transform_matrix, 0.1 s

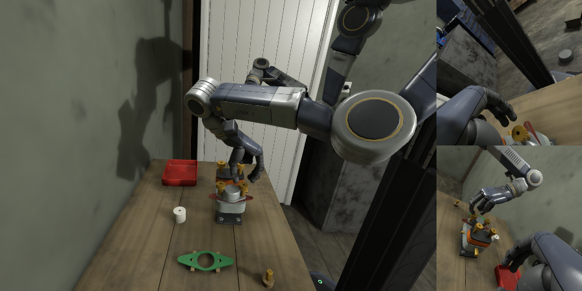R 395 -258 222, 16 26 -95, 48 82 31, 29, tips 15 25 124, 24 69 125, 6 68 125, -10 41 66, -21 39 60. L 429 38 136, 0 0 -100, 96 27 0, 29, tips 15 -25 124, 24 -69 125, 6 -69 125, -10 -40 67, -21 -39 60. Base. Camera 534 518 430, -6 -92 -39, -100 4 6
right matrix: -0.865 0.478 0.157 0.395 0.503 0.823 0.265 -0.258 -0.003 0.308 -0.951 0.222; gripper: 0.029; thumb: 0.015 0.025 0.124; index: 0.024 0.069 0.125; middle: 0.006 0.068 0.125; ring: -0.010 0.041 0.066; little: -0.021 0.039 0.060
left matrix: -0.270 0.963 0.001 0.429 0.963 0.270 0.004 0.038 0.004 0.002 -1.000 0.136; gripper: 0.029; thumb: 0.015 -0.025 0.124; index: 0.024 -0.069 0.125; middle: 0.006 -0.069 0.125; ring: -0.010 -0.040 0.067; little: -0.021 -0.039 0.060
base: 0.000 0.000 0.000

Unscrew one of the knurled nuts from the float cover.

right matrix: -0.865 0.477 0.157 0.395 0.502 0.823 0.265 -0.258 -0.003 0.308 -0.951 0.223; middle: 0.006 0.069 0.125; ring: -0.010 0.040 0.066
left matrix: -0.272 0.962 0.001 0.428 0.962 0.272 0.004 0.037 0.003 0.002 -1.000 0.132; index: 0.023 -0.069 0.126
